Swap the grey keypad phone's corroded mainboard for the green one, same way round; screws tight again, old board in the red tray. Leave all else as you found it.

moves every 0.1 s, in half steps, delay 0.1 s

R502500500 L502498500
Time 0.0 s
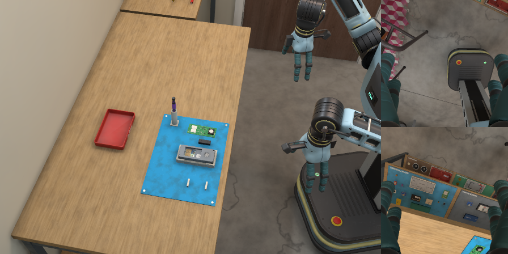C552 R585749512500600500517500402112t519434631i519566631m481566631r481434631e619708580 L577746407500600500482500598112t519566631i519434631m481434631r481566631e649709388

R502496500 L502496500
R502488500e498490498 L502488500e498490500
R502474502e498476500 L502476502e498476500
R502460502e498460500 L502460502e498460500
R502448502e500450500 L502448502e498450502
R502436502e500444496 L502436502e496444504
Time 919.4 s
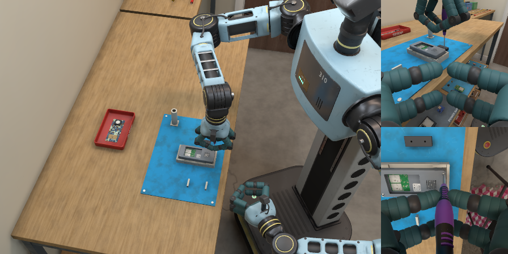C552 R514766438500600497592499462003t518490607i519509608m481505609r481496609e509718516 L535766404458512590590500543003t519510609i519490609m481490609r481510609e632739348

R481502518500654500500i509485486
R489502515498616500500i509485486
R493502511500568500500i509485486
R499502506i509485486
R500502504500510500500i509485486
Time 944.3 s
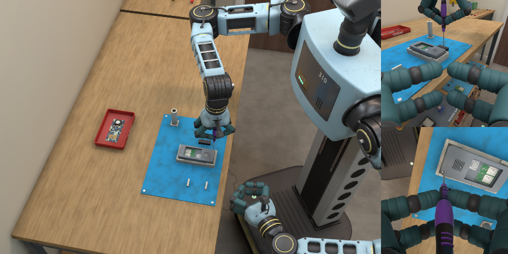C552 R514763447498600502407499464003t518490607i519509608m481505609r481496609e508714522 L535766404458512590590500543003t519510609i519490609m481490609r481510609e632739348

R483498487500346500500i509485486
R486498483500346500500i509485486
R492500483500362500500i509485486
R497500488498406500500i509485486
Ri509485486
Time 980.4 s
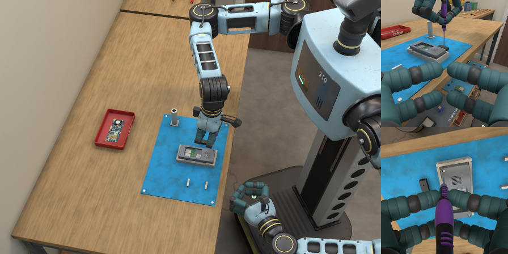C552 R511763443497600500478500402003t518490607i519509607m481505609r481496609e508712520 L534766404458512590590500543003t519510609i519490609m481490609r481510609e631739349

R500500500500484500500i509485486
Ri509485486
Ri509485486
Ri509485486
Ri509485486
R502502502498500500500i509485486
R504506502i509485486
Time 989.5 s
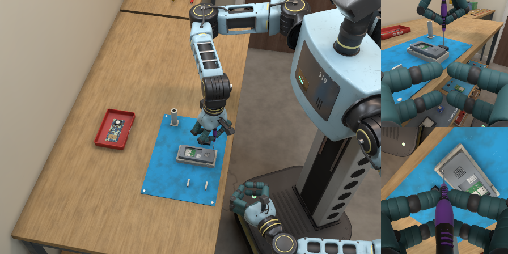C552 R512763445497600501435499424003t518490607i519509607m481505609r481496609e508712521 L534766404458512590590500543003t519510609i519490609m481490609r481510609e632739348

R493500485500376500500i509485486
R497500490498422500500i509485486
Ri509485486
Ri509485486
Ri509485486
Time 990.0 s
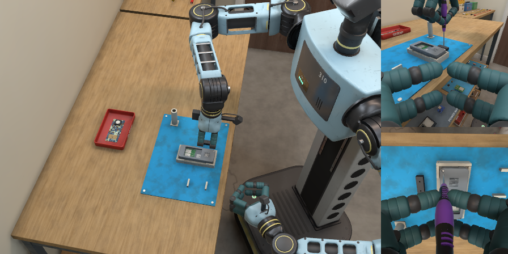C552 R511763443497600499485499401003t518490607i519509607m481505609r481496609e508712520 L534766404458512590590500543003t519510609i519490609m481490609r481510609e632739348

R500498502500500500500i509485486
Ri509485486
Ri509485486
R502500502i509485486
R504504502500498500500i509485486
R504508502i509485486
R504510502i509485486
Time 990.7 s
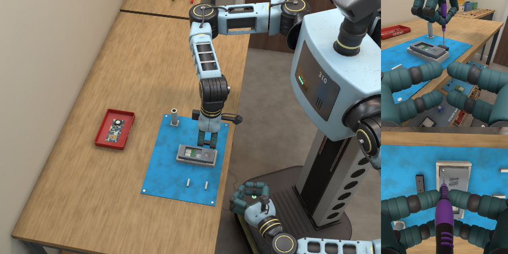C552 R511763443497600499486499401003t518490607i519509607m481505609r481496609e508712520 L534766404458512590590500543003t519510609i519490609m481490609r481510609e632739348

R502510502i509485486
R502508502i509485486
R502506504i509485486
R502506504i509485486
Ri509485486
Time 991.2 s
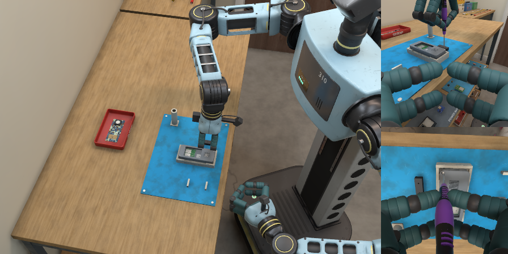C552 R511765443497600499486499401003t518490607i519509607m481505609r481496609e508713520 L534766404458512590590500543003t519510609i519490609m481490609r481510609e632739348

R502504502i509485486
Ri509485486
Ri509485486
Ri509485486
Ri509485486
Ri509485486
Ri509485486
R503504508500530500500i509485486
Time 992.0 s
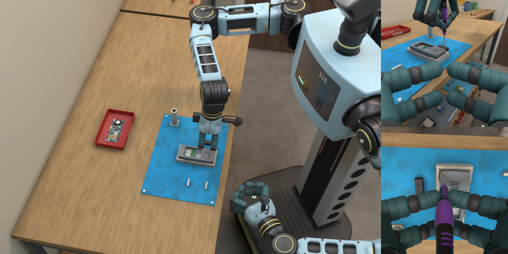C552 R511766443497600499486499401003t518490607i519509607m481505609r481496609e508713520 L535766404458512590590500543003t519510609i519490609m481490609r481510609e631739348

R505504514500578500500i509485486
R510504519500622500500i509485486
R514504521500646500500i509485486
R518504520500656500500i509485486
R522504516502658500500i509485486
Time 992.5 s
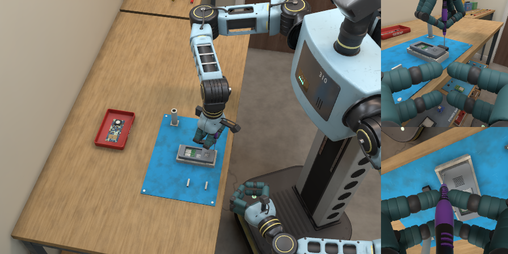C552 R513766445498600501430499428003t518490607i519509607m481505609r481496609e508714522 L535766404458512590590500543003t519510609i519490609m481490609r481510609e631739348

R523504512502660500500i509485486
R525504506502658500500i509485486
R526504502502660500500i509485486
R526504496502658500500i509485486
R523504492502660500500i509485486
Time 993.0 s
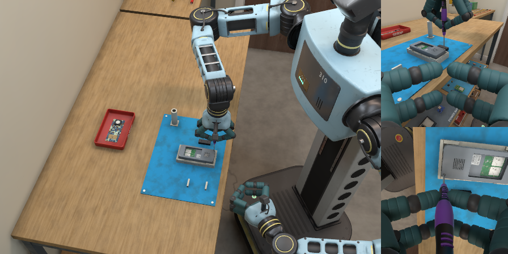C552 R517766447500600502404499529003t518490607i519509607m481505609r481496609e509717521 L535766404458512590590500543003t519510609i519490609m481490609r481510609e631739348

R521504486502658500500i509485486
R515504483502658500500i509485486
R510504479502658500500i509485486
R506504477500660500500i509485486
R500504478500660500500i509485486
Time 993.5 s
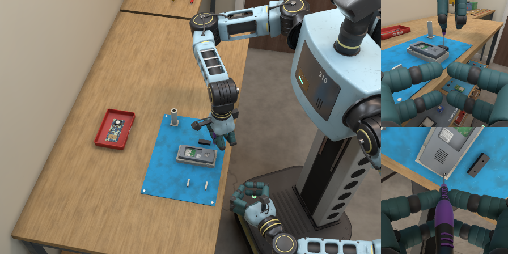C552 R520766443503600502482499598003t518490607i519509607m481505609r481496609e509720517 L535766404458512590590500543003t519510609i519490609m481490609r481510609e631739348

R496504480500660500500i509485486
R490504481500658500500i509485486
R486504483500658500500i509485486
R483506487500658500500i509485486
R479506492500660500500i509485486
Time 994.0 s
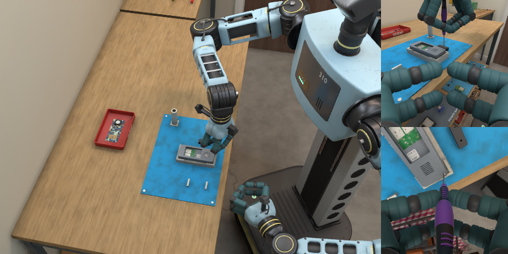C552 R519766439502600498579499561003t518490607i519509607m481505609r481496609e510723515 L535766404458512590590500543003t519510609i519490609m481490609r481510609e631739348

R478504496500660500500i509485486
R476504502500660500500i509485486
R477504508500660500500i509485486e501502508
R479504514498660500500i509485486
R481504518498658500500i509485486
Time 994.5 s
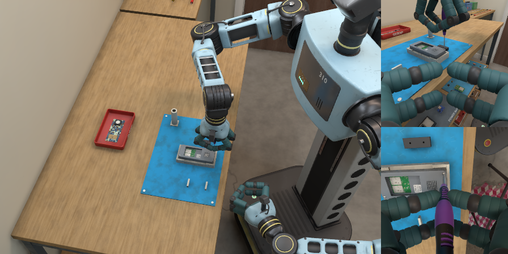C552 R514766438500600498590499457003t518490607i519509607m481505609r481496609e511724515 L535766404458512590590500543003t519510609i519490609m481490609r481510609e631739348

R485504517498628500500i509485486
R491506513500582500500i509485486
Ri509485486
Ri509485486
Ri509485486
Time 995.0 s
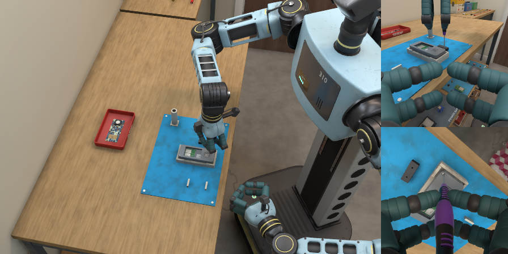C552 R512766440499600498543499410003t518490607i519509607m481505609r481496609e511726516 L535766404458512590590500543003t519510609i519490609m481490609r481510609e631739348

Ri509485486
Ri509485486
Ri509485486
Ri509485486
Ri509485486
R500504502i509485486
R500498502i509485486
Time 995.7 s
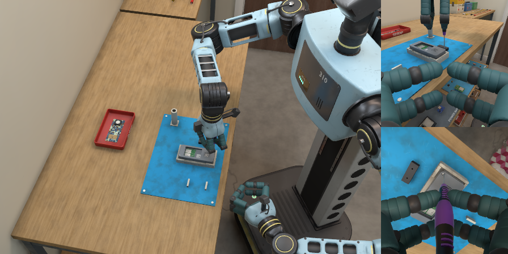C552 R512766440499600498542499409003t518490607i519509607m481505609r481496609e511726516 L535766404458512590590500543003t519510609i519490609m481490609r481510609e631739348

R500492502i509485486
R502490502500488502500i509485486
R504490500498474502500i509485486
R510492495498436500500i509485486
R513494491500398500500i509485486
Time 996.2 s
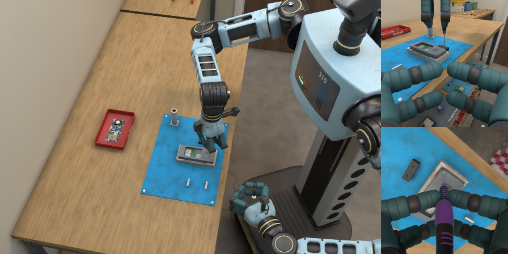C552 R512765440498600498550499413003t518490607i519509607m481505609r481496609e511725516 L534766404458512590590500543003t519510609i519490609m481490609r481510609e632739348

R517496488500368500500i509485486
R519496490500354500500i509485486
R524496494500348500500i509485486
R524494500500346500500i509485486
R524496504500346500500i509485486
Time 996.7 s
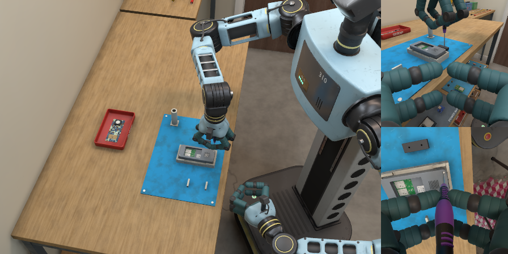C552 R515764438500600498599499487003t518490607i519509607m481505609r481496609e510722514 L534766404458512590590500543003t519510609i519490609m481490609r481510609e631739348

R525496510500346498500i509485486
R521496514498346498500i509485486
R520496518500346498500i509485486
R514498523500346500500i509485486
R510498525500346500500i509485486
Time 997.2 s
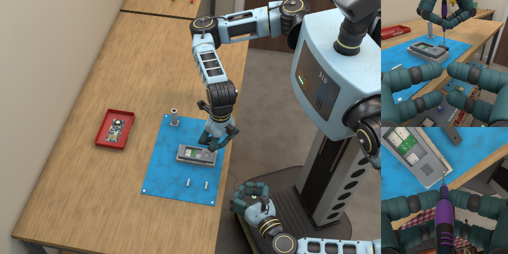C552 R520763440503600499559499581003t518490607i519509607m481505609r481496609e509719516 L534766404458512590590500543003t519510609i519490609m481490609r481510609e631739348

R504498526500346500500i509485486
R500498526500346498500i509485486
R494498525500346498500i509485486
R490498525500346498500i509485486
R486500521500346500500i509485486
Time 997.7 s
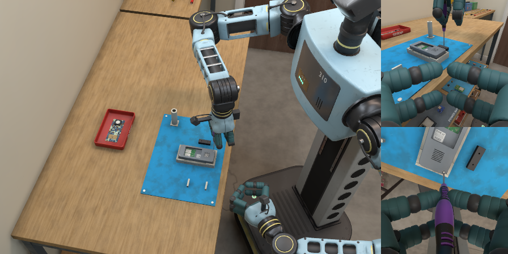C552 R520763444502600502457499590003t518490607i519509607m481505609r481496609e509716519 L534766404458512590590500543003t519510609i519490609m481490609r481510609e631739348

R483500518500344500500i509485486
R479500514498346500500i509485486
R477498508500346498500i509485486
R476498504500346498500i509485486
R478500498500346500500i509485486
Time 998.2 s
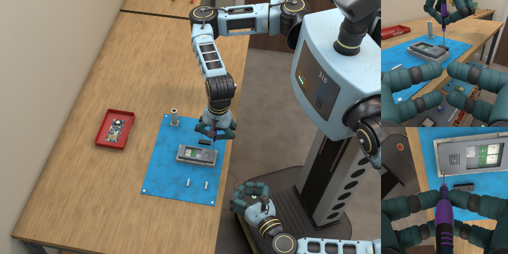C552 R516763447499600503400499506003t518490607i519509607m481505609r481496609e508714521 L534766404458512590590500543003t519510609i519490609m481490609r481510609e631739348

R479500494498344500500i509485486
R481498488498344500500i509485486
R485498485498344500500i509485486
R488498483500348500500i509485486
R495500486500384500500i509485486
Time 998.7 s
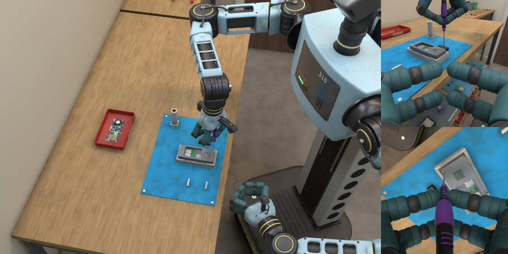C552 R512763445497600501448499415003t518490607i519509607m481505609r481496609e508712521 L534766404458512590590500543003t519510609i519490609m481490609r481510609e631739348

R497500490i509485486
R500500498500472500500i509485486
Ri509485486
Ri509485486
Ri509485486
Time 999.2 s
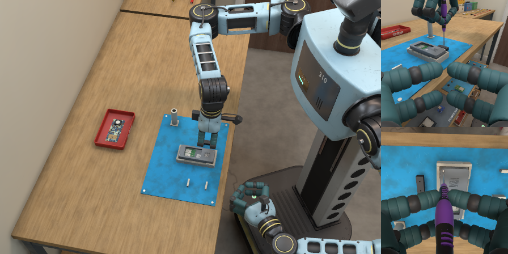C552 R511763443497600500486499401003t518490607i519509607m481505609r481496609e508712520 L534766404458512590590500543003t519510609i519490609m481490609r481510609e632739348

R502500502i509485486
R502504502i509485486
R504508502498498500500i509485486
R502510502i509485486
R502508502i509485486
R502508502500500500500i509485486
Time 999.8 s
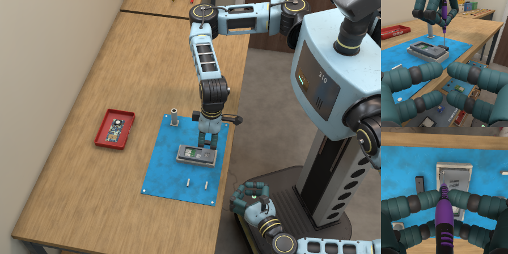C552 R511765443497600499486499401003t518490607i519509607m481505609r481496609e508712520 L534766404458512590590500543003t519510609i519490609m481490609r481510609e632739348

R502506502i509485486
R502506502i509485486
Ri509485486
Ri509485486
Ri509485486
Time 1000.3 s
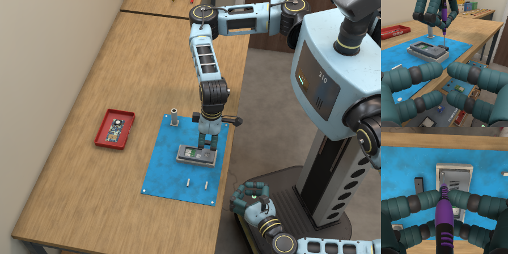C552 R511766443497600499486499401003t518490607i519509607m481505609r481496609e508713520 L535766404458512590590500543003t519510609i519490609m481490609r481510609e631739348

Ri509485486
Ri509485486
Ri509485486
R500502504500502502500i509485486
R503504510500540502500i509485486
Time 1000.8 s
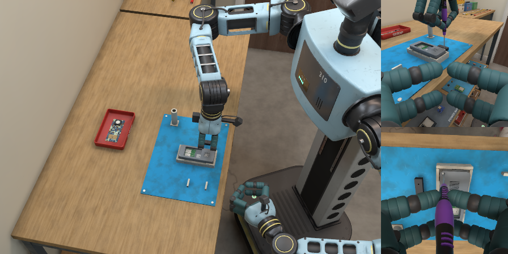C552 R511766443497600499486499401003t518490607i519509607m481505609r481496609e508713520 L534766404458512590590500543003t519510609i519490609m481490609r481510609e631739348

R505504516500586500500i509485486
R512504521500628500500i509485486
R514504521500648500500i509485486
R520504518500656500500i509485486
R521504514500658500500i509485486
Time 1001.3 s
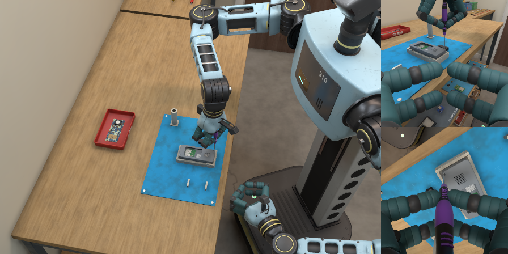C552 R513766446498600501421499439003t518490607i519509607m481505609r481496609e508714522 L535766404458512590590500543003t519510609i519490609m481490609r481510609e631739348

R525504510502660500500i509485486
R525504506502660500500i509485486
R524504500502660500500i509485486
R524504496502660500500i509485486
R521504490502658500500i509485486
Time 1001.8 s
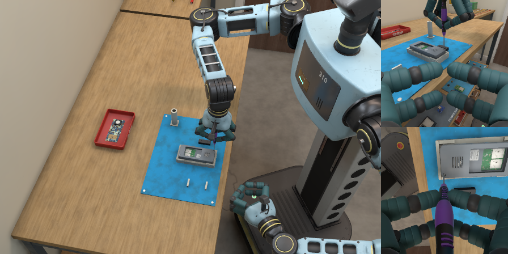C552 R518766446501600502410500543003t518490607i519509607m481505609r481496609e509717521 L535766404458512590590500543003t519510609i519490609m481490609r481510609e631739348

R519504486502658500500i509485486
R515504483502658500500i509485486
R510504481502660500500i509485486
R504504480502660500500i509485486
R500504478500660500500i509485486
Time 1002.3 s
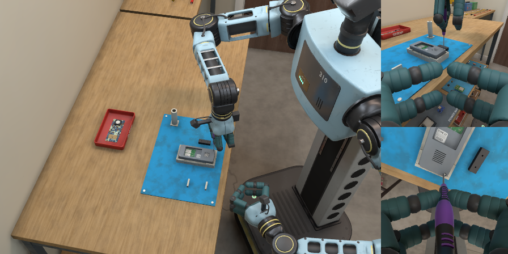C552 R521766442503600501497499600003t518490607i519509607m481505609r481496609e509720517 L535766404458512590590500543003t519510609i519490609m481490609r481510609e631739348

R494504480500660500500i509485486
R490504483500660500500i509485486
R485504485500660500500i509485486
R481504488500658500500i509485486
R479504492500658500500i509485486
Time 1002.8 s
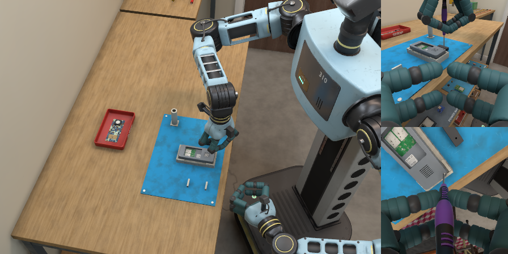C552 R518766438502600498588499548003t518490607i519509607m481505609r481496609e510723515 L535766404458512590590500543003t519510609i519490609m481490609r481510609e631739348

R478504498500658500500i509485486
R476504504498660500500i509485486e503510506
R477504510498660500500i509485486e501504510
R479504514498660500500i509485486e501504510
R481504518500656500500i509485486e503510510
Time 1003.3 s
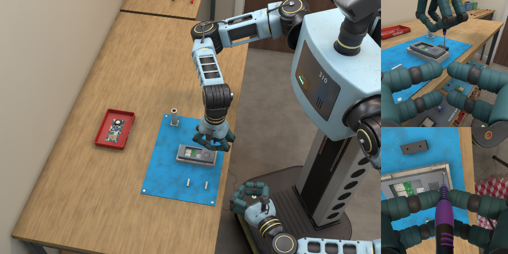C552 R514766439499600497583499444003t518490607i519509607m481505609r481496609e511725515 L535766404458512590590500543003t519510609i519490609m481490609r481510609e631739348

R487504515500620500500i509485486e503510510
R493504511500572500500i509485486
Ri509485486
Ri509485486
Ri509485486
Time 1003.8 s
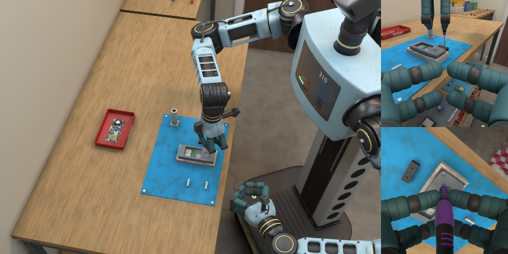C552 R512766440498600498544499410003t518490607i519509607m481505609r481496609e511726516 L535766404458512590590500543003t519510609i519490609m481490609r481510609e631739348

Ri509485486
Ri509485486
Ri509485486
R500502504i509485486
R500494504i509485486
R500490502498496502500i509485486
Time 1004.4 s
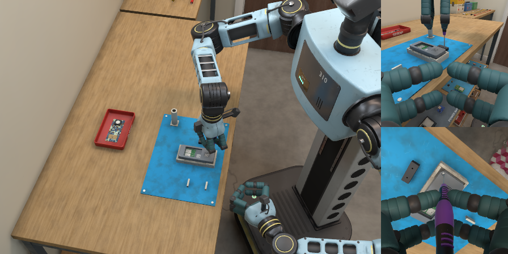C552 R512766440498600498543499410003t518490607i519509607m481505609r481496609e511726516 L535766404458512590590500543003t519510609i519490609m481490609r481510609e631739348

R502488500498484502500i509485486
R506490497500458500500i509485486
R509494493500418500500i509485486
R515496489500382500500i509485486
R517496488500358500500i509485486
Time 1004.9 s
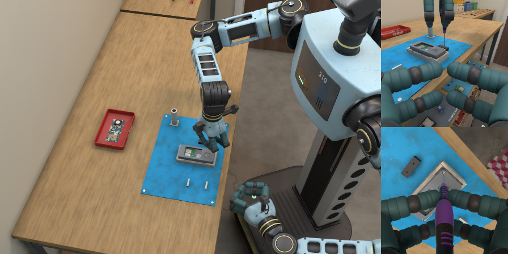C552 R513764439499600498566499425003t518490607i519509607m481505609r481496609e510724516 L534766404458512590590500543003t519510609i519490609m481490609r481510609e632739348

R521496492500350500500i509485486
R524496498500346500500i509485486
R524496502498346500500i509485486
R525496508500346498500i509485486
R523496512500346500500i509485486
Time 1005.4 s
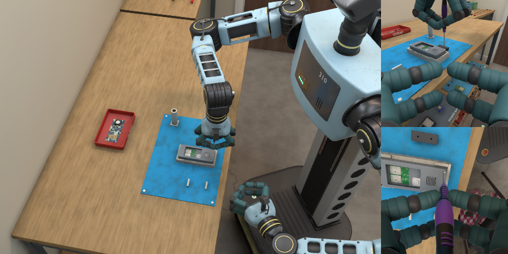C552 R517764438501600497598499519003t518490607i519509607m481505609r481496609e510721515 L534766404458512590590500543003t519510609i519490609m481490609r481510609e631739348

R522496516500346500500i509485486
R516496521500346500500i509485486
R512496523500346498500i509485486
R506498526500346498500i509485486
R502500526500346498500i509485486
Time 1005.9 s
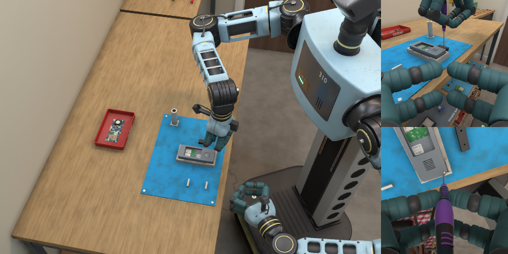C552 R520763441503600500530499595003t518490607i519509607m481505609r481496609e509718517 L534766404458512590590500543003t519510609i519490609m481490609r481510609e631739348

R498500526500346500500i509485486
R492498525500346500500i509485486
R488498523500346500500i509485486
R484500520500346500500i509485486
R481500516500346498500i509485486
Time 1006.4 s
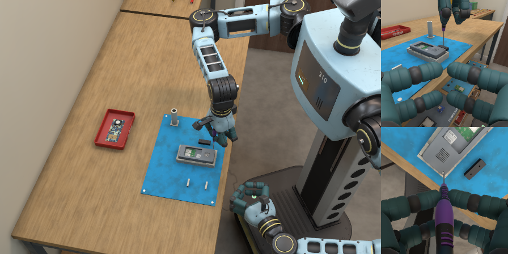C552 R519763446501600503431499572003t518490607i519509607m481505609r481496609e509715520 L534766404458512590590500543003t519510609i519490609m481490609r481510609e631739348

R479500510500346500500i509485486
R478498506500346500500i509485486
R478498500498346500500i509485486
R478498496500346500500i509485486
R479498492500346500500i509485486
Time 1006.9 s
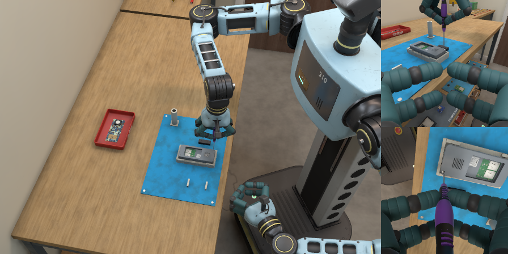C552 R514763447498600502404499474003t518490607i519509607m481505609r481496609e508713522 L534766404458512590590500543003t519510609i519490609m481490609r481510609e631739348

R483500487500346500500i509485486
R486500483500346500500i509485486
R490500483500362500500i509485486
R495498488500406500500i509485486
Ri509485486
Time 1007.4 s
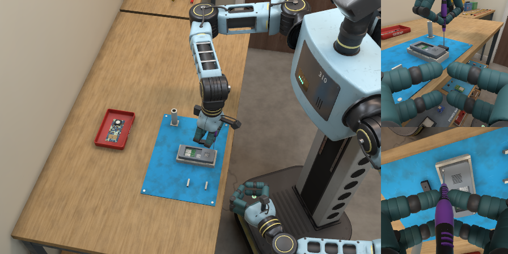C552 R511763444497600500473499404003t518490607i519509607m481505609r481496609e508712520 L534766404458512590590500543003t519510609i519490609m481490609r481510609e631739348

Ri509485486
Ri509485486
Ri509485486
R502500502i509485486
R504502502i509485486
R504508502498500500500i509485486
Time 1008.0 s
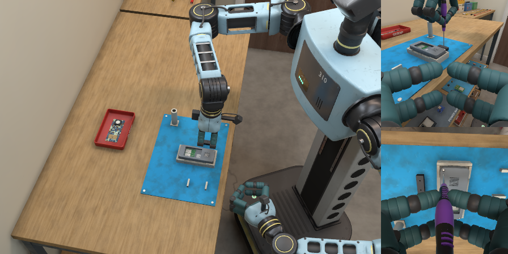C552 R511763443497600500486499401003t518490607i519509607m481505609r481496609e508711520 L534766404458512590590500543003t519510609i519490609m481490609r481510609e631739348

R504510504i509485486
R502510504i509485486
R502508502i509485486
R502506502i509485486
R502506502i509485486
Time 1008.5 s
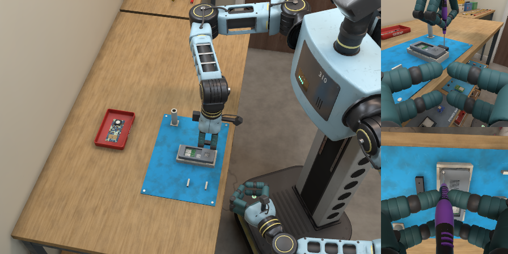C552 R511765443497600499486499401003t518490607i519509607m481505609r481496609e508712520 L534766404458512590590500543003t519510609i519490609m481490609r481510609e631739348

R502506502i509485486
Ri509485486
Ri509485486
Ri509485486
Ri509485486
Ri509485486
Ri509485486
Ri509485486
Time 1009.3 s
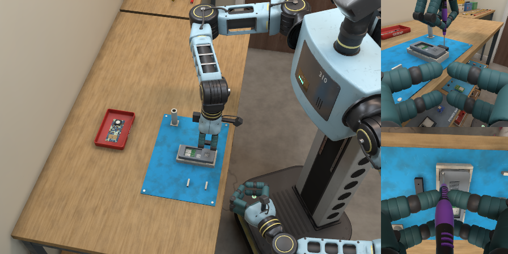C552 R511766443497600499486498401003t518490607i519509607m481505609r481496609e508713520 L534766404458512590590500543003t519510609i519490609m481490609r481510609e631739348

Ri509485486
Ri509485486
R502498504i509485486
R502496504i509485486
Ri509485486
R502498502500498500500i509485486
R502502502i509485486
Ri509485486
